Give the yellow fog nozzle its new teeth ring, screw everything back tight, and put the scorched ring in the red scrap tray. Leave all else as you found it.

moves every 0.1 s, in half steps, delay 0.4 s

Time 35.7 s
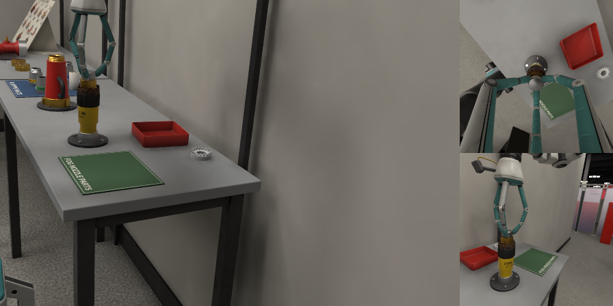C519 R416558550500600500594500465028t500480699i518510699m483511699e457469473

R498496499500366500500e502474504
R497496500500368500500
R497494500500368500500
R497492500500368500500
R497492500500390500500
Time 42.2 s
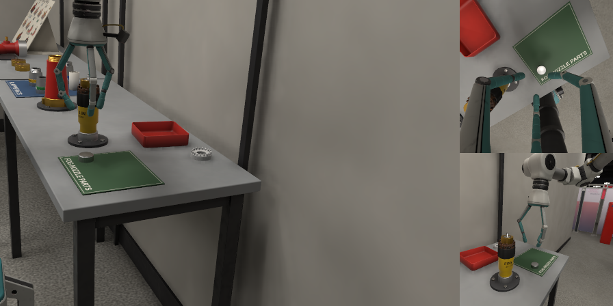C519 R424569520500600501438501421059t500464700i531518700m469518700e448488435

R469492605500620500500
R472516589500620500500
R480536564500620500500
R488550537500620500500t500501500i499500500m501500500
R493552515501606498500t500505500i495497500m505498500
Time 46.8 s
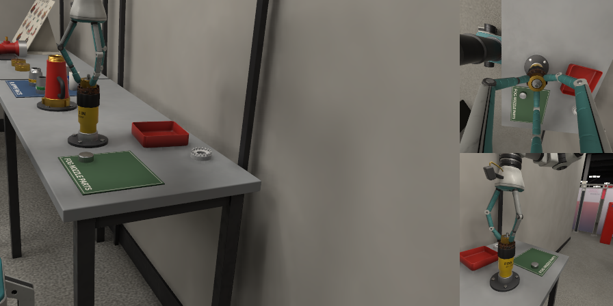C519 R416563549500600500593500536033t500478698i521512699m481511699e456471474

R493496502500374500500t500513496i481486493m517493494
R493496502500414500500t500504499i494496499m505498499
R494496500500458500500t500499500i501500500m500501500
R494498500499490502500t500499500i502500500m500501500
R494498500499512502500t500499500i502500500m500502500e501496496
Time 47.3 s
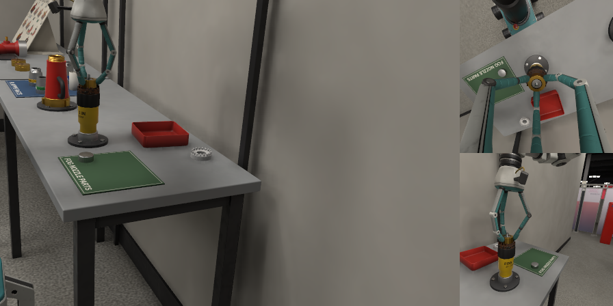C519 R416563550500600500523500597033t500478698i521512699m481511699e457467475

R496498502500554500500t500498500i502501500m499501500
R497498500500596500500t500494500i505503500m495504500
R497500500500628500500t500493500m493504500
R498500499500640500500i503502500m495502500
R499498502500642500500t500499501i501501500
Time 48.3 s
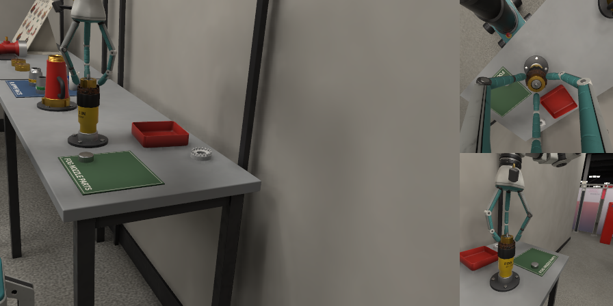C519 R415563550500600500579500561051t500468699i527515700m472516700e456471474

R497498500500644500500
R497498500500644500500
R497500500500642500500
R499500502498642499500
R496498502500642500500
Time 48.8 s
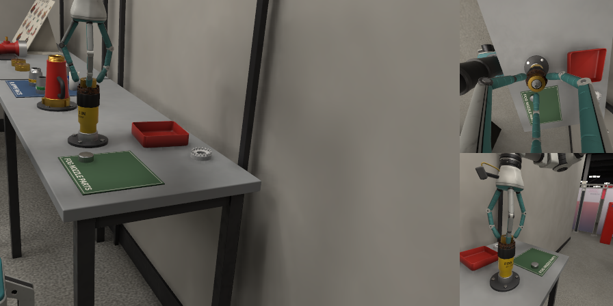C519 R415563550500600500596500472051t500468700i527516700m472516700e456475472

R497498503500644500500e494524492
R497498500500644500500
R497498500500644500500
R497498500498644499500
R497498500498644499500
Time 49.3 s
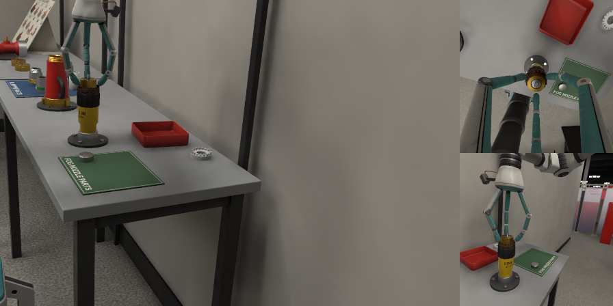C519 R416563550500600500525500403051t500468700i527516700m472516700e454482471

R496498502500644500500
R496498502500642500500
R499498502500642500500
R497498500500642500500t500504500i497498500m503499500
R497500500498644499500t500506500i495498500m504498500
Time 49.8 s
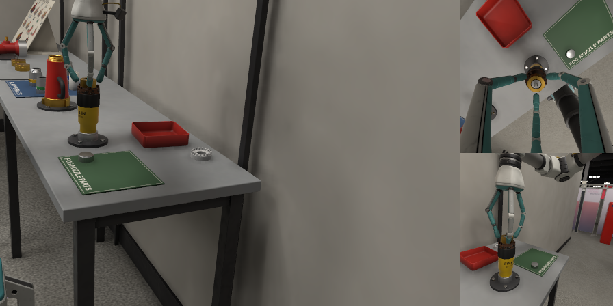C519 R416563550500600500429500430051t500468700i527516700m472516700e452488469

R496498502498644499500t500506500i495498500m504498500
R496498502500644500500t500506500i495498500m504497500
R497498500500632500500t500506500i496497500m504497500
R497500500500592500500t500501499i496497500m504498500e488522493
R497498500500548500500i500499500m505498500
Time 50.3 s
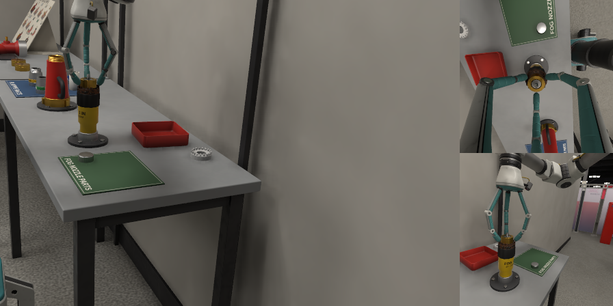C519 R415563550500600500407500536043t500473700i524514700m475515699e448498468

Rt500508498i493497498m507496498
R499498502t500517496i483492494m515489494
Rt500519495i480491493m517487493
Rt500517495
R496498502500474500500t500515496i483491494m515487494
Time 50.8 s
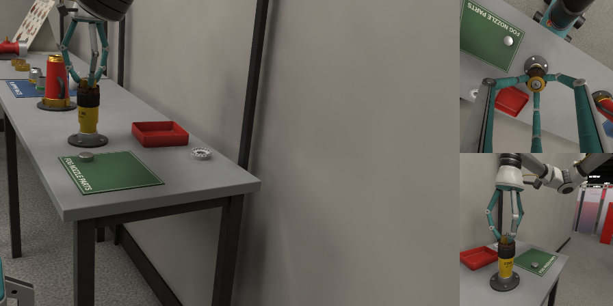C519 R415563550500600500453500588036t500475699i521511700m479513700e446503467

R497498503500432500500t500514496m514488494
R497498503501394498500i485491495m514489495
R497498503501374498500t500515496i484490495m517489494
R497496503500366500500t500516496i483489494m518489494
R497496503500366500500t500516495m519488493
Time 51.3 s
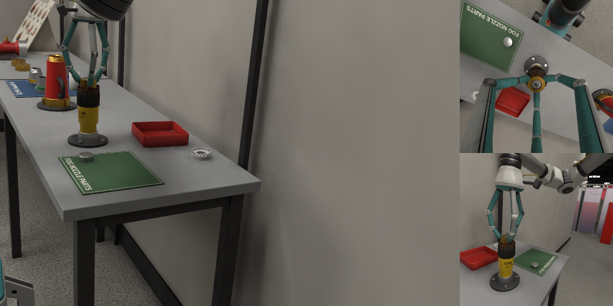C519 R415563550500600500451500587033t500477699i519512699m479512699e446502467

R497498503500364500500m518488494
R496498502500364500500
R496496502500364500500
R496496502500366500500
R496496502500366500500
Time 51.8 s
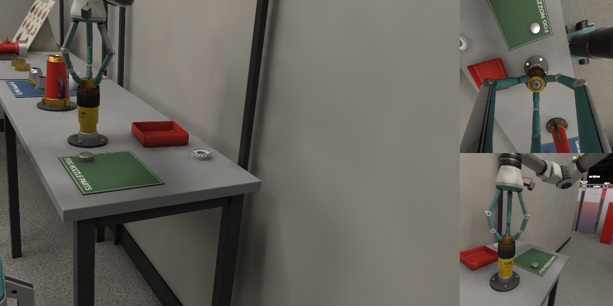C519 R416563550500600500402500521033t500477699i519512699m479512699e449496468

R496498502500366500500e513460503
R495498503500364500500t500515496i484489494m517488494
R494496500500364500500
R494498500500366500500
R494498500500366500500
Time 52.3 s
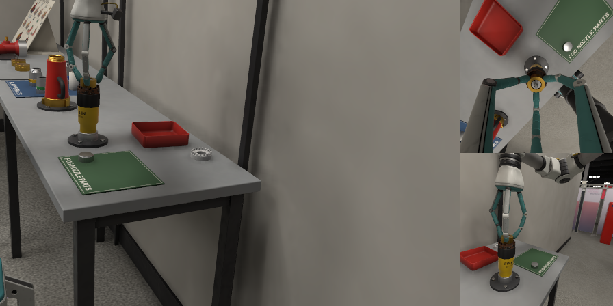C519 R416563550500600500428500431033t500477699i519512699m479512699e452488469

R494496500500366500500
R494496500500364500500
R496496499500366500500
R496498499500366500500
R496498499500366500500
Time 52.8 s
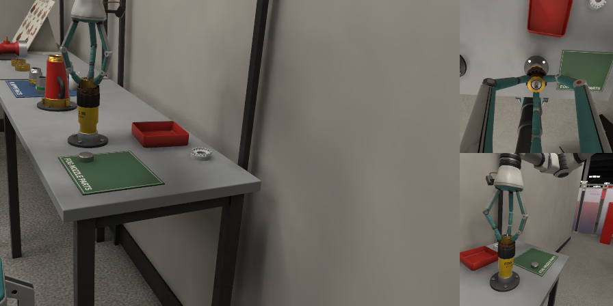C519 R416563550500600500527500404033t500477699i519512699m479512699e455480471

R496496499500364500500i484488494
R496496499498364499500
R497496500498366499500
R497498500498366499500
R498498499500366500500
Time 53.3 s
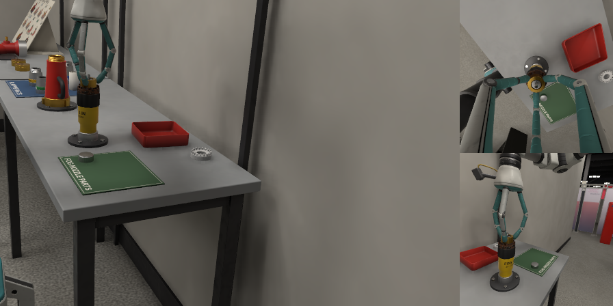C519 R416563550500600500591500459033t500477699i519512699m479512699e456476472

R498496499500366500500e504472501
R498496499500366500500
R497496500500366500500
R499498502500366500500t500514497i486488495
R499498502500392500500t500507499i493494498m508494498
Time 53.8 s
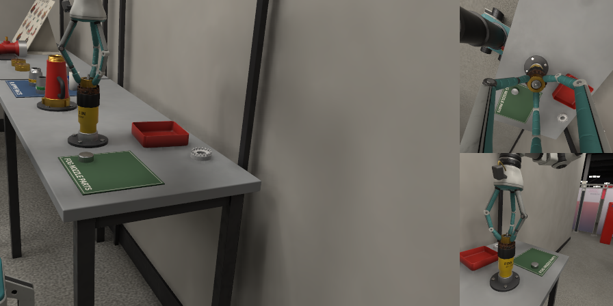C519 R415563550500600500579500561033t500477699i519512699m479512699e456470474

Rt500500499i500501500m500501500
R497498500498476499500t500500499i501501500m499501500
R499498502500498500500t500499500i501501500m499501500
R499498502500532500500t500498500i502501500m498501500
R499498502500576500500t500497500i503501500m497502500
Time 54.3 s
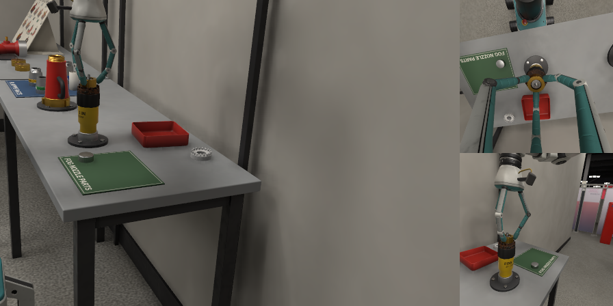C519 R415563550500600500507500600034t500477700i519511699m479511699e457466475

R497498500500616500500t500493500i506503500m495503500
R497498500500634500500t500495500
R497498500500642500500e498518490
R497498500500642500500
R497498500500644500500
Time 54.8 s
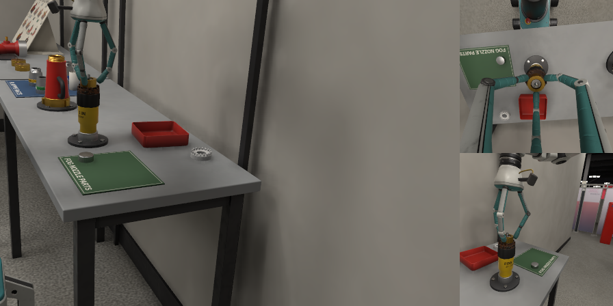C519 R416563550500600500513500599041t500473699i522514700m476513700e457466475

R496498502500644500500
R497500500500644500500
R497500500500644500500
R499498502500642500500
R497498500500642500500
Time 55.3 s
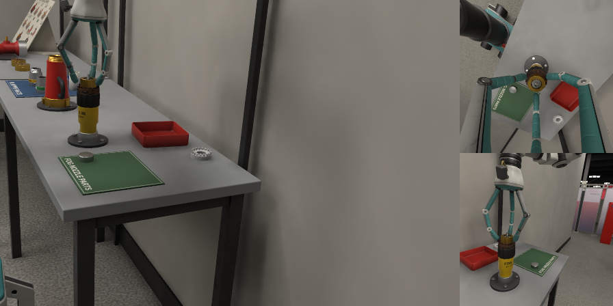C519 R416563550500600500590500543051t500468699i527516700m472516700e456471473

R497498500498644499500
R497498500498644499500e495524493
R496498502500644500500
R496498502500644500500
R497498500500644500500
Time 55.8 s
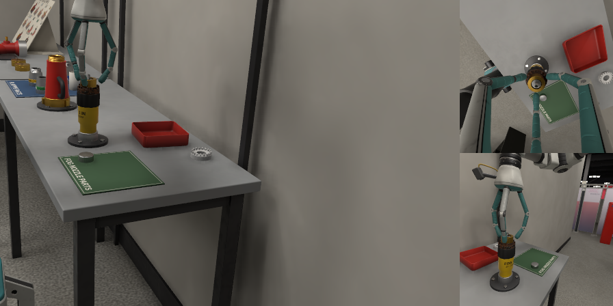C519 R416563550499600500583501444051t500468699i527516700m472516700e455477472

R497498500498642499500
R499498502498642499500
R496500502498642499500
R499498502501644498500
R497498500501644498500
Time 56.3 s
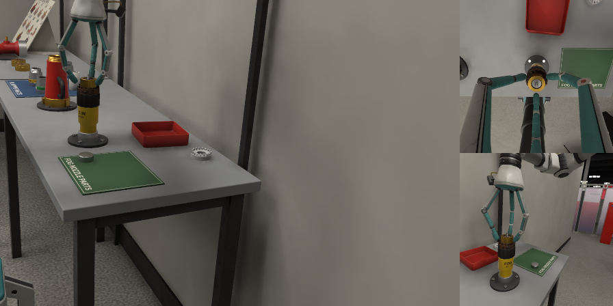C519 R416563550499600500482500402051t500468699i527516700m472516700e454484470

R497498500500644500500e488532490
R496498502500644500500i499499500m501500500
R496498502500644500500t500504500i496497500m505498500
R497498500500644500500
R497498500500642500500t500504500i495497500m505497500
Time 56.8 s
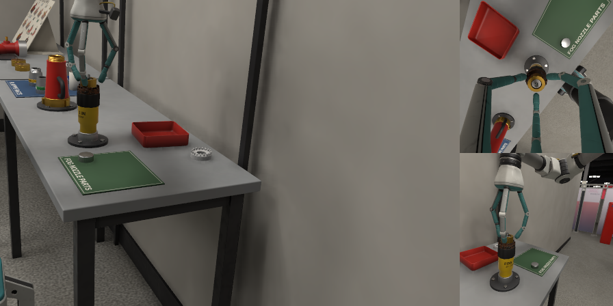C519 R416563550500600500406500465051t500468699i527516700m472516700e451492468

R497500500500642500500t500504500i495498500m504497500
R497500500500614500500t500504500i495498500m504497500
R497500500498570499500t500504500i495497500m500499500
R499498502t500501500i497498499m503498499
Rt500506498i491495497m510494497
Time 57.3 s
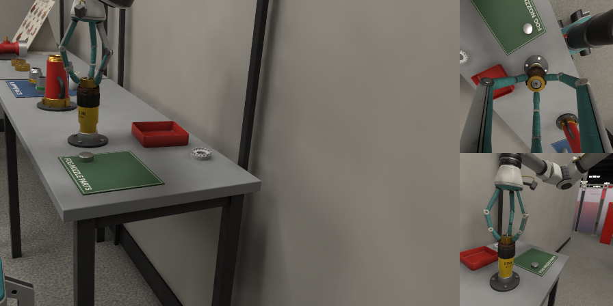C519 R416562550500600500417500555041t500472699i523513700m477514700e448498468

R499498502500502500500t500511497i485493495m517490495
Rt500509498i486494496m513491496
R497498500500490500500t500508498
R497498500500452500500i485495496
R497496500500412500500t500509497i485494495
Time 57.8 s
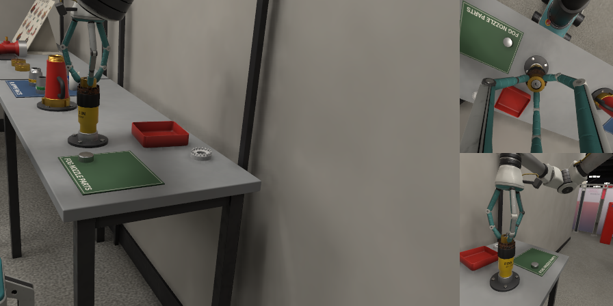C519 R416563550500600500454500589035t500476699i521511700m480513700e446503468

R499496502500382500500m514492495e521458500
R499496502500370500500t500510497i485492495m516492495
R499498502500366500500i486492495
R499496502500366500500t500511497i484491494m518491494
R497496503500364500500t500512497i483490494m519491494
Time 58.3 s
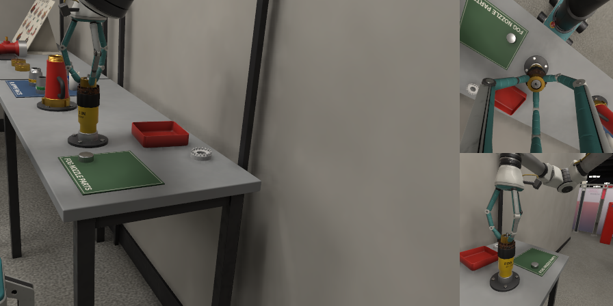C519 R415563550500600500436500577034t500476699i519512700m479511700e447501467

R497496503500364500500
R496496502500364500500
R496496502500366500500
R496498502500366500500
R496496502500366500500e513462503
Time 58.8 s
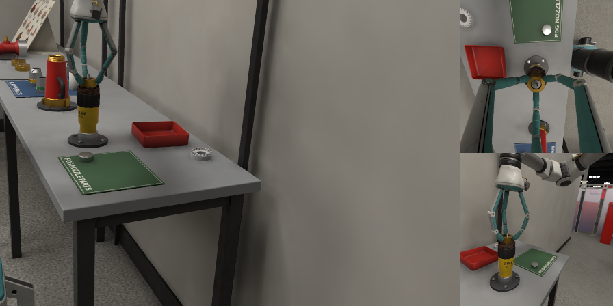C519 R416563550500600500400500492033t500477699i519512699m479511700e451492468

R496496502500364500500
R496496502500364500500
R496496502500364500500
R496496502500366500500
R496496499500366500500
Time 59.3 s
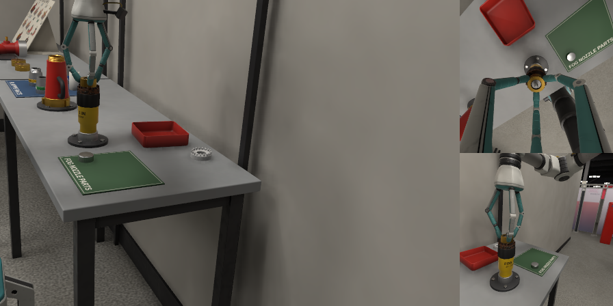C519 R416563550500600500460500408033t500477699i519511699m480512700e454484470

R496496499500366500500
R496496499500364500500
R497496500500364500500
R497496500500364500500i481491493m519491493
R497496500500366500500
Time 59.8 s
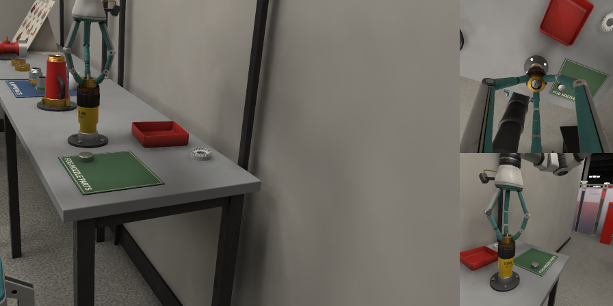C519 R416563550500600500545500411033t500477699i519511699m480512700e455479472

R497496500500366500500e505468504
R497496500500366500500
R497496500500364500500
R497496500500364500500
R497496500500364500500
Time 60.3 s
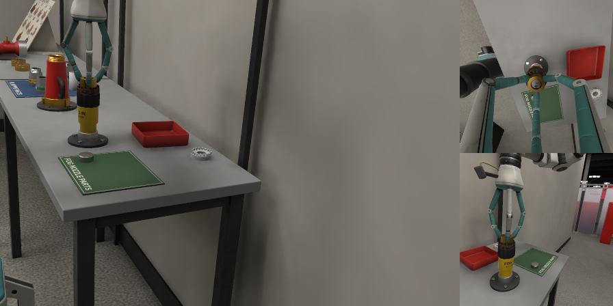C519 R416563550500600500599500488033t500477699i519512699m480512699e456474473

R497496500500366500500
R497496500498366499500
R499496502498376499500t500508498i487493496m514494496
R499496502500414500500t500502499i496498499m504498499
R499496502500458500500t500499500i501500500m499500500
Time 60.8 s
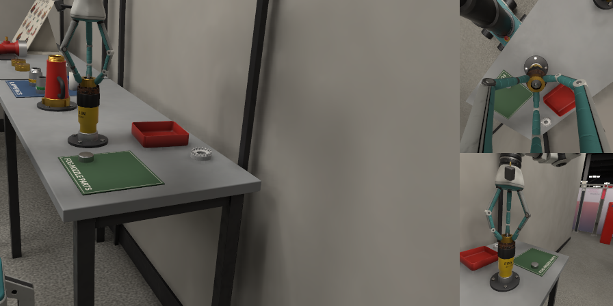C519 R415562550500600501558500582033t500477699i519512699m479512699e457467474

R500498500500490500500t500499500i501501500m499501500
R497498500500512500500t500499500i501501500m499502500
R497498500500554500500t500498500i501501500m498502500
R497498500500596500500t500494500i506504500m495503500
R497500500500628500500t500494501i506503500
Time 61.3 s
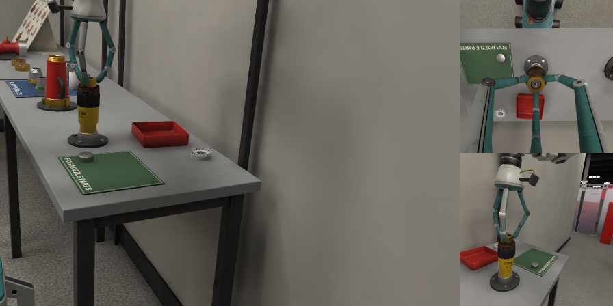C519 R415562550500600500496500600036t500475699i520512700m478512700e457465475

R497500500500638500500t500496501e498518493
R499498502500642500500
R497498500500642500500
R497498500500644500500
R496498502500644500500
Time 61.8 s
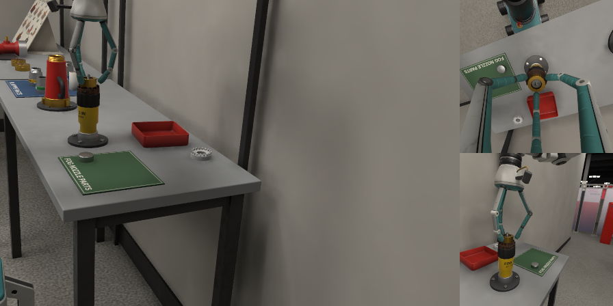C519 R416562550500600500539500592048t500469699i526516700m474515700e457467474

R497498500500644500500
R496498502500644500500
R497498500500644500500
R497498500500644500500
R497498500500642500500e495522491
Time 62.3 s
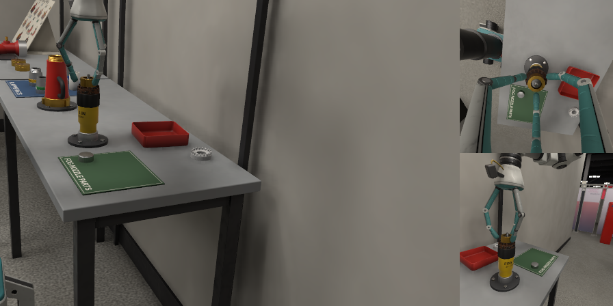C519 R416562550500600500600500503051t500468700i527516700m473516700e456473473

R497500500500642500500
R499498502498644499500
R497498500498644499500
R499498502500644500500
R496500502500642500500
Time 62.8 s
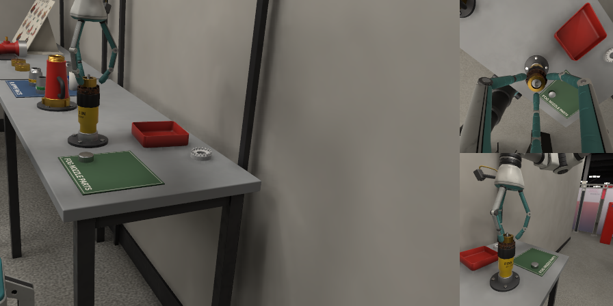C519 R415562550500600500562500421051t500468700i527516700m473516700e455478471

R497498500500644500500
R497498500498644499500
R497498500498644499500
R496498502498642499500
R496498502500642500500
